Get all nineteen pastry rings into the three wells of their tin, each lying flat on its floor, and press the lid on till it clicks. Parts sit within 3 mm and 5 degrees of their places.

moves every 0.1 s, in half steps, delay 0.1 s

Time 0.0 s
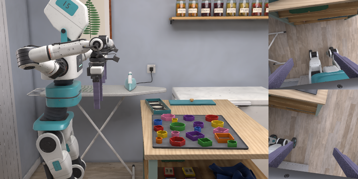C512 R457585561500600500502500400128e384531555 L448586719500600500502500400128e450532793

hold
B500500497
B500500488
B500500475
R498500499 B500500463
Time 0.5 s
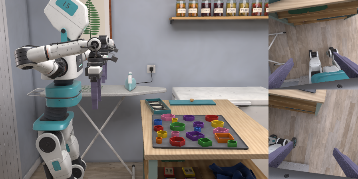C512 R453585558500600500499500400128e379531555 L449586717500600500499500400128e454532791

B500500452
R498500499 B500500443
L501500498 B500500436
R498500499 B500500430
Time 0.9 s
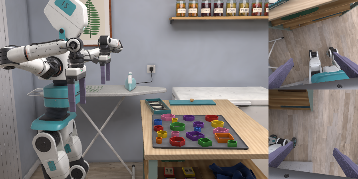C512 R429585547500600500482500402128e356531557 L452586704500600500482500402128e470532776

B500500426
R498500499 L498500499 B500500424
B500500425
B500500428
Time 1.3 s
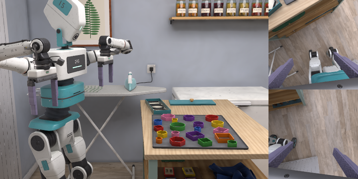C512 R395585539500600500460500408128e326531566 L454586686500600500460500409128e487532752

B500500432
B500500438
B500500446
R502500501 B500500456
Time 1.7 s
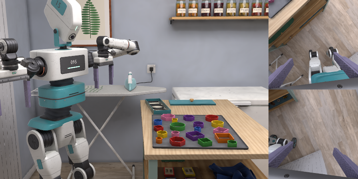C512 R363585538500600500441500419128e303531578 L451586671500600500441500419128e497532730

L502500501 B500500467
B500500479
R502500501 L501500503
R503500499 B500500498
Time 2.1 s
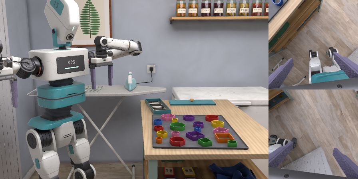C512 R355585540500600500437500422128e295531583 L450586667500600500437500422128e500532722

B500500499
B500500497
R500500500 B500500495
B500500493
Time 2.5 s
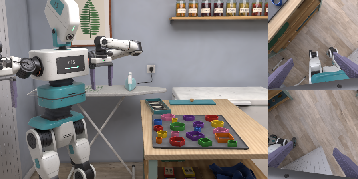C512 R354585540500600500437500423128e295531584 L450586667500600500437500423128e500532721

B500500492
B500500491
B500500489
B500500488
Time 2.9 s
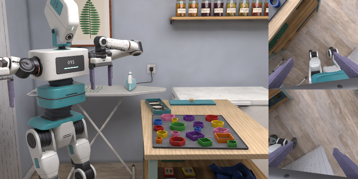C512 R350585540500600500434500424128e292531586 L449586664500600500434500424128e501532718

B500500487
B500500486
B500500485
B500500485
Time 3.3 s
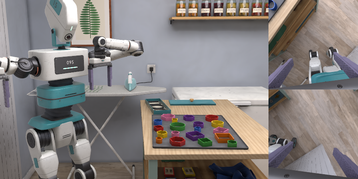C512 R344585542500600500431500427128e287531590 L448586661500600500431500427128e502532712

B500500484
B500500484
B500500483
B500500483
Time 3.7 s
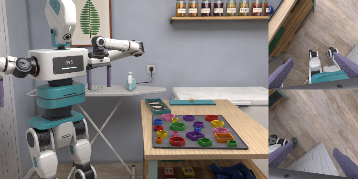C512 R335585544500600500427500431128e283531594 L447586657500600500427500431128e503532706

B500500483
B500500483
B500500482
B500500483
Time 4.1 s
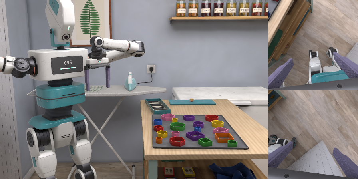C512 R328585546500600500424500435128e278531600 L445586654500600500424500435128e504532699

B500500483
B500500484
B500500485
B500500486
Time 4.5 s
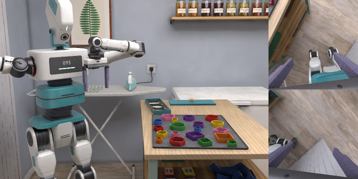C512 R321585549500600500421500439128e273531605 L443586651500600500421500439128e504532693

B500500486
B500500487
B500500488
B500500490
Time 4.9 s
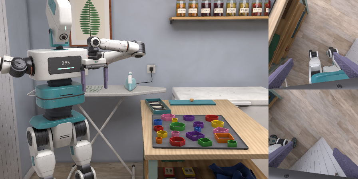C512 R316585551500600500419500442128e270531609 L442586648500600500419500442128e504532688

B500500491
B500500492
B500500493
B500500495
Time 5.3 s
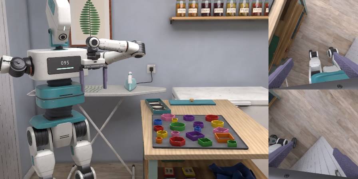C512 R312585553500600500417500444128e268531612 L440586647500600500417500444128e504532685

B500500497
hold
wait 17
B502500501
B508500506
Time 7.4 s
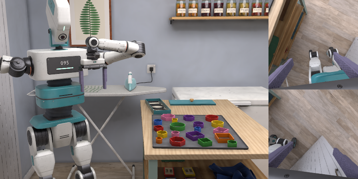C512 R312585553500600500417500444128e268531612 L440586646500600500417500444128e504532684

B518500515
B530501523
R505502496 B540501531
B549502538
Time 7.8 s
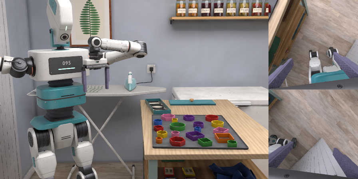C512 R324585542500600500420500440128e280531595 L448586642500600500420500440128e511532683

B556502543
B561502547
R503500499 B564503549
L502500501 B565503551
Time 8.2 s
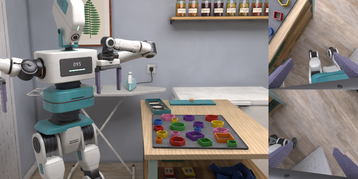C512 R366585512500600500430500428128e311531561 L472586631500600500430500428128e527532681

B565503551
B562503549
R500500500 B558503545
B552502541
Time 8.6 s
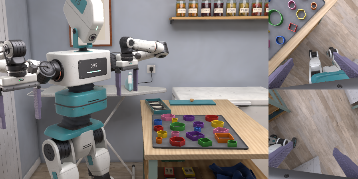C512 R405585493500600500440500420128e348531531 L495586624500600500440500420128e544532682

B545502535
B536501528
B526500520
B515500512
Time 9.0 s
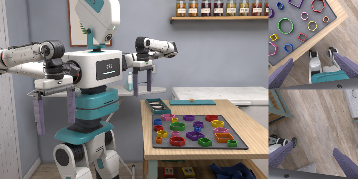C512 R438585481499600500449500414128e372531515 L513586621499600500449500414128e554532683

R494500501 L496500500
R494498501
hold
hold
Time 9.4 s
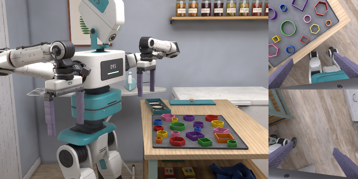C512 R439585481500600500450500413128e374531515 L513586622500600500450500414128e554532683

L503500499
hold
hold
hold
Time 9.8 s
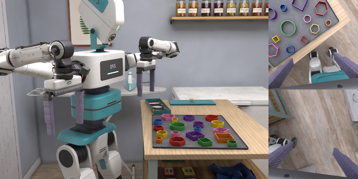C512 R439585481500600500450500413128e374531515 L514586621500600500450500414128e554532683

L504510491500498500460
L510520478502494501460
L514532464505480508460
L517544451506464513500
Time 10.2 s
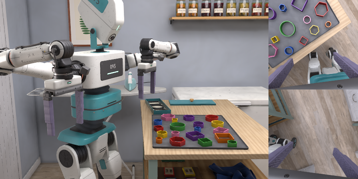C512 R439585481500600500450500413128e374531515 L515590617497600502456500410128e555535680

L520550444505454518500
L518550443504448519460
L517550440501446520460
L519550438499446521470
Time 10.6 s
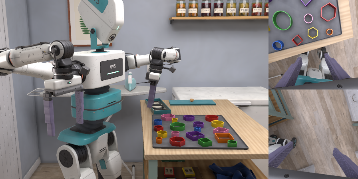C512 R439585481500600500450500413128e374531515 L519601604482598502493501400052e556543673

L519550438497446519500
L519552438494446520500e502532501
Re500500500 L517554440493446519500e501536506
L518554443491446518500
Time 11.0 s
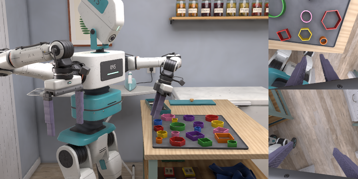C512 R439585481500600500450500413128e374532515 L523613591468594489533501406042e557551672

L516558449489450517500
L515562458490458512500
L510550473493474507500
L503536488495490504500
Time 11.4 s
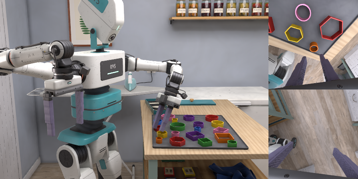C512 R439585481500600500450500413128e374531515 L526625582464590474560501420042e557561674

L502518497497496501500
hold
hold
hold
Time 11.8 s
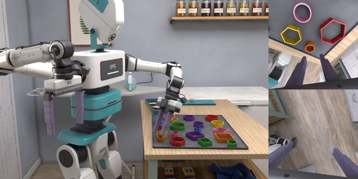C512 R439585481500600500450500413128e374531515 L527628581464589472561500421042e556562675

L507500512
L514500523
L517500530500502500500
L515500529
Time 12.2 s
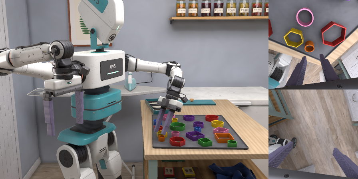C512 R439585481500600500450500413128e374531515 L529628585464589472561499421042e557562679

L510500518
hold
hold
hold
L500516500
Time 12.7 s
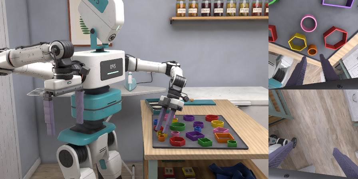C512 R439585481500600500450500413128e374531515 L530628588464589472561500421042e556562681

L500530500
L500530500
L501522498500500500486
L498514499
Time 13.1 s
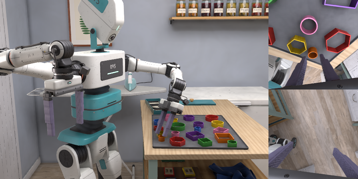C512 R439585481500600500450500413128e374531515 L530633588464589473561500420042e556565681

hold
L500500500
hold
hold
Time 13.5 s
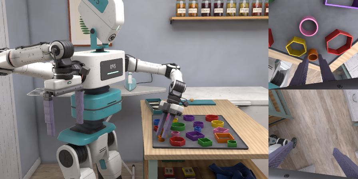C512 R439585481500600500450500413128e374531515 L530634587464589472561500420032e556565681

hold
L500500500500500500495
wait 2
L500484500
L501464503
L501440520500498500500
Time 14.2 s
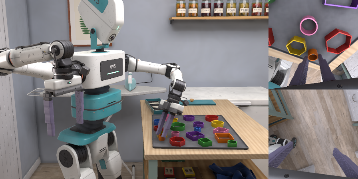C512 R439585481500600500450500413128e374531515 L530629588464589472561500421032e556563681

L502428542e501460546
L503446576502496501500e493468577
L504474608502492501500e479484610
L505492622499490502500e463490631
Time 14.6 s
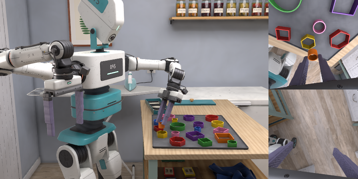C512 R439585481500600500450500413128e374531515 L531619603466589471564500423032e554557698

L504500626501488503500
L503502624502488501500
L503502624502488501500
L505502625502488501500
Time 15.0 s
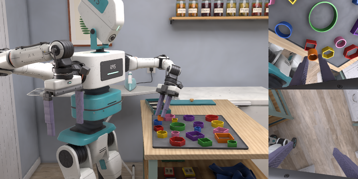C512 R439585481500600500450500413128e374531515 L532619631469589467571499430032e540555727

L505502625502488501500
L505502625502486501500
L505500625502486501500
L505500625502488501500
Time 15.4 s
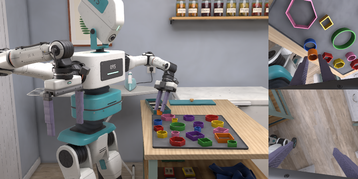C512 R439585481500600500450500413128e374531515 L534619658472589464578499438032e515552747

L507502626502488501500
L507502626502486501500e394488531
L505502625502486501500e403494521
L505502625503488499500e413494513
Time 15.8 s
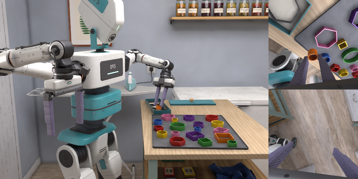C512 R439585481500600500450500413128e374531515 L535619685476589461584499446032e491548755

L507502626503488499500e430492505
L507500626502486501500e444496502
L508500624502486501500
L508502624503488499500
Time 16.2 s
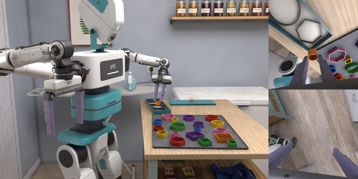C512 R439585481500600500450500413128e374531515 L537619716480589458590499456032e478547756

L505504625503490499500
L506512616502492501500e500504500
L508522603502494501500e513512501
L506528568
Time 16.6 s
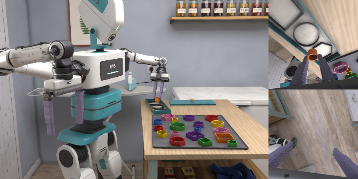C512 R439585481500600500450500413128e374531515 L538621737482589457592500461032e476548756

L503528535
L504518512
hold
hold
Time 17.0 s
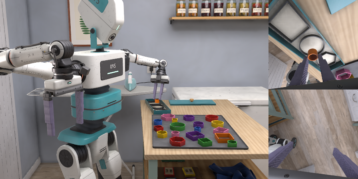C512 R439585481500600500450500413128e374531515 L538625742482589458592500461032e478548756

L500500500
L500502500
L500508500
L498516499500498500500
L498526499
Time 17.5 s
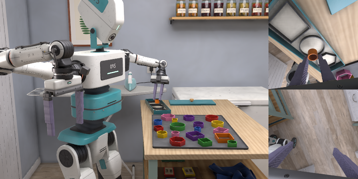C512 R439585481500600500450500413128e374531515 L538627742483589458592500462032e478549756

L500532500
L502532501
L500528500500500500510
L500518500500500500506
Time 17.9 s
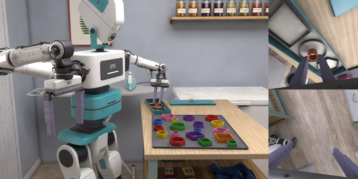C512 R439585481500600500450500413128e374531515 L538633742483589458593500462032e480550756

L500506500
hold
hold
hold
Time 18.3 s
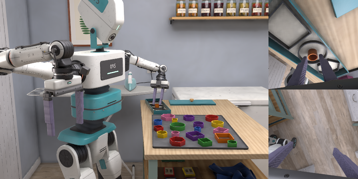C512 R439585481500600500450500413128e374531515 L538634742483589458593500462038e480550756

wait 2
L500484500
L500466496
L500446474500502500500
L504438446500506500500e484492499
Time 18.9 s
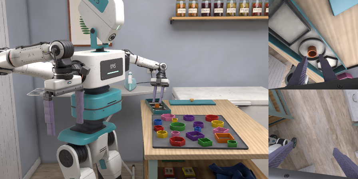C512 R439585481500600500450500413128e374531515 L538627740483589458592500462038e478548756

L508456414500510500500
L510480389500514500514
L510494378499520502500
L511498376499522502500e553506499
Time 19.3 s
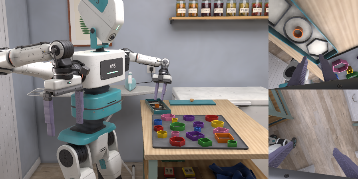C512 R439585481500600500450500413128e374531515 L540621714477589461587501450038e482547756

L510500378498522499500e565510495
L512500379498522499500e575514491
L512500379498522499500
L510500378497522501500
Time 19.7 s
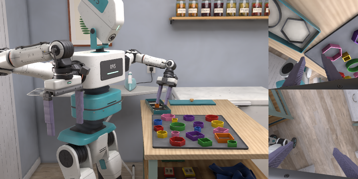C512 R439585481500600500450500413128e374531515 L542621690472589465578500437052e498550754

L510500378497520501500
L512500379498520499500
L512500379498522499500
L512500379500522500500
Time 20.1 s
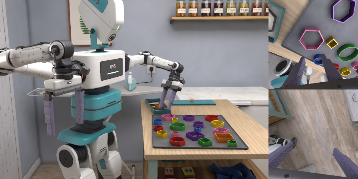C512 R439585481500600500450500413128e374531515 L544621664466589470567500425052e522552743

L512500379500522500500
L511500381498522499500e595512404
L512500379498520499500e584506400
L512500379498520499500e577504385
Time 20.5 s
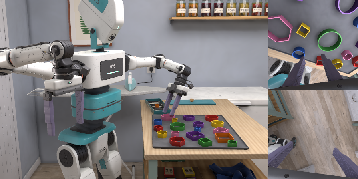C512 R439585481500600500450500413128e374531515 L546621637461589476553501415052e544555722

L512500379498520499500
L511502381498520499500
L511512388498516499500
L509522401498510499500
